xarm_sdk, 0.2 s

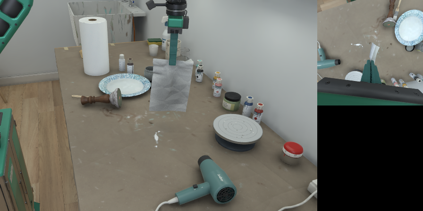R 951 -79 1025, 0 -1 -100, 40 92 0, 2. Camera 562 -934 1400, 32 80 -51, 94 -35 4
arm.set_servo_cartesian([951.4, -79.0, 1025.4, -179.7, 0.1, 156.5])
arm.set_gripper_position(13)

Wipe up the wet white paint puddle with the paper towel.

arm.set_servo_cartesian([945.8, -106.4, 1009.3, -179.7, 0.1, 155.5])
arm.set_gripper_position(0)
